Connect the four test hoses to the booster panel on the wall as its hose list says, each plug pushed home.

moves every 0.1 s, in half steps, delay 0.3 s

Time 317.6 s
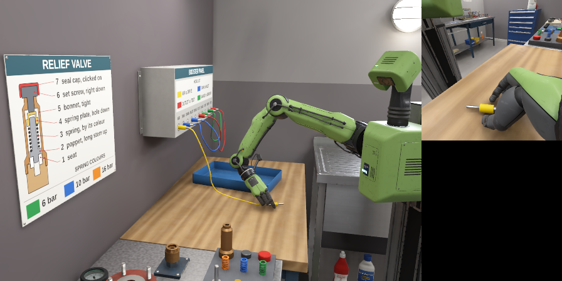C512 R565643615557582506507502400017t515525624i515570625m506544574r490540566e572546636

Rt501514497i502487497r500500497
Rt501509498i501491498m500500497r500500497
Rt500506499i500494499m500500497r500500497
Rt500502500i500499500m500500497r500500497
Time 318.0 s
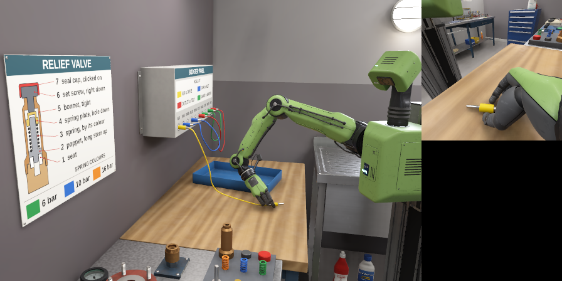C512 R565643615557582506507502400007t516531623i516564624m506543573r490541565e572546636

Rt500501500m500500497r500500497
Rt500502500i500499500m500500497r500501497
Rm500500497
R500500500m500501498
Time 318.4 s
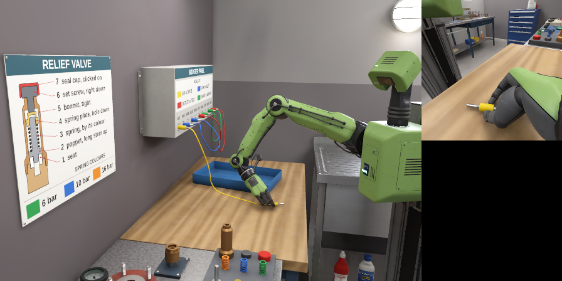C512 R565643615557582506507502400004t516533623i516561624m507544569r490540561e572546636

Rt500503499i500498500r500501499
hold
Ri500497500
hold
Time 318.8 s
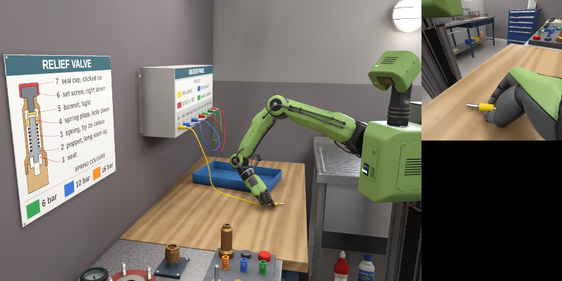C512 R565643615557582506507502400004t516534623i516561624m507544565r490542558e572546636

hold
Rt499503500i500496499
hold
Rt500506499i501494499m500500499
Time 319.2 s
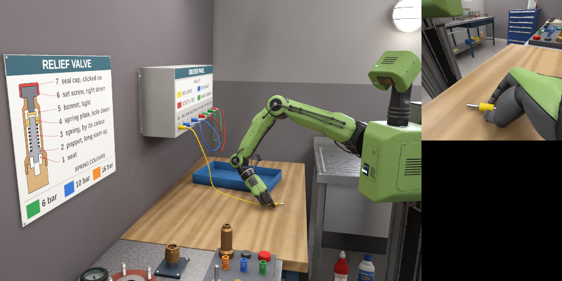C512 R565643615557582506507502400004t516534623i516561625m507544565r490542558e572546636

Rt500508498i501492498r500500499
Rt500509497i501491497m500500498r500501499
Rt501511497i502489497r500501499
Rt501512496i502488496
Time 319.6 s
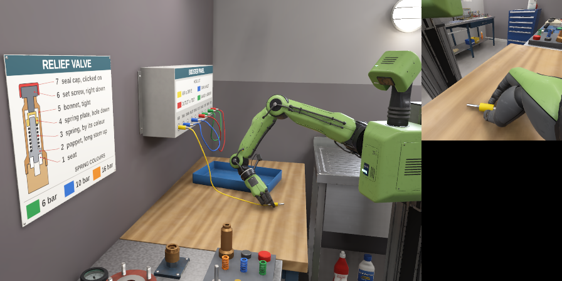C512 R565643615557582506507502400003t516534624i516561625m507544565r490542558e572546636

Rr500500499
Rt501513496
Ri502488496
hold
hold
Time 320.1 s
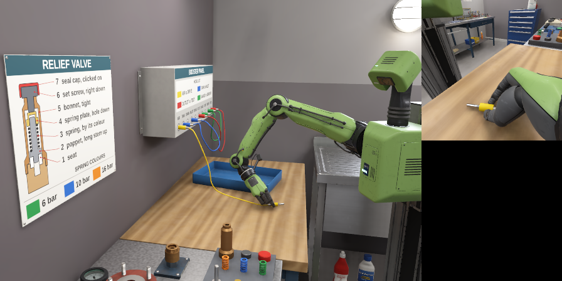C512 R565643615557582506507502400002t516535624i516560625m507544563r490543556e572546636

R500494500497500500500
R500486500496500499500
R501478501493500499500t500511497i501489497m500501499
R501474501491500498500t500506498i501494498
R501472501491500498500t500505499i501495499m500500501r500500501
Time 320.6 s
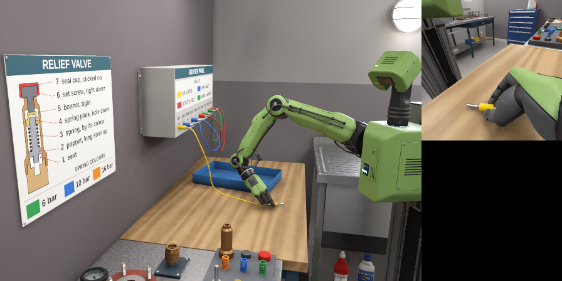C512 R565643615557582505507501400002t516535624i516560625m507544563r490543556e572545636

R500474503493500499500
R500484500m500499502r500499501
R500494500497500500500r500499501
hold
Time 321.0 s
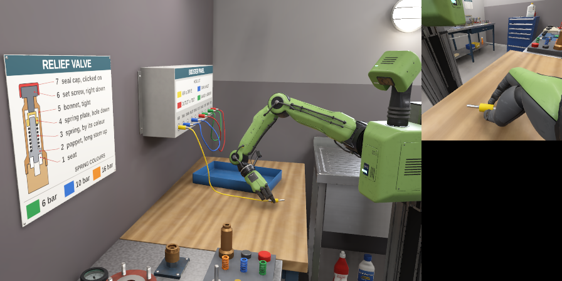C512 R565638615558581501507496400003t515535624i516561625m507545563r490543556e575544638

hold
R482486503498496509500
R463470505494492519500
R448458507493488526500
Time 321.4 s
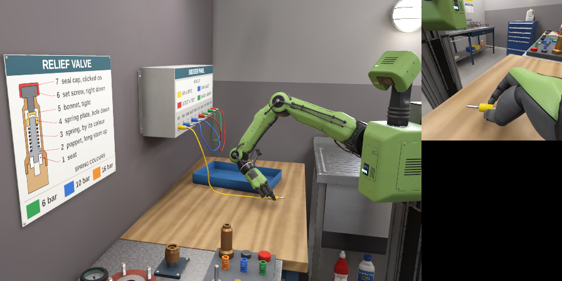C512 R565636616558582499507493400003t515535624i516561625m507544564r490542557e576543639

R444456509495486530500
R444464512495486530500
R453476511496488529500
R462486509497490524500t500505498i500495498m500500501r500500501
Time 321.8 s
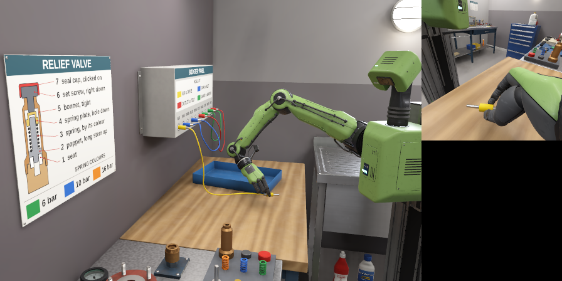C512 R559631617549587499513492401003t515535624i516561625m507544564r490542557e577540639

R472494507497492519500
R483498504498496511500
hold
R500500500500500500500
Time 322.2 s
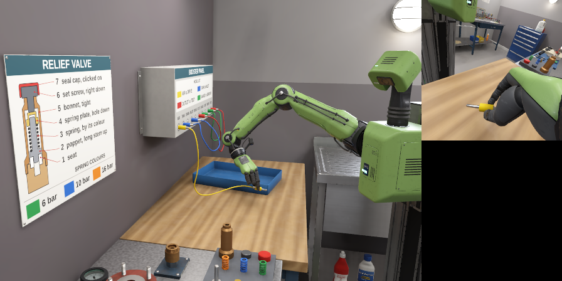C512 R548625619530595500524493403003t515535624i516561625m507544565r490542558e578536638

hold
B500500499
B500500489
B500500473
B500500460
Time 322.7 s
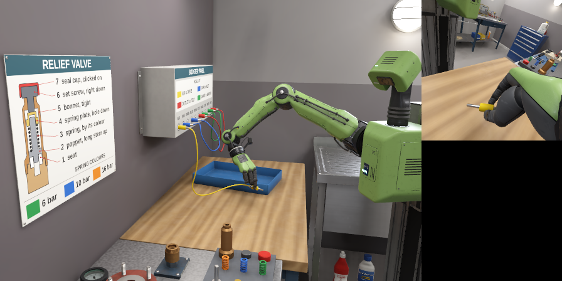C512 R546625620525597500526493404003t515535624i515561625m507544565r490542558e578535638

B500500461
B500500476
hold
hold
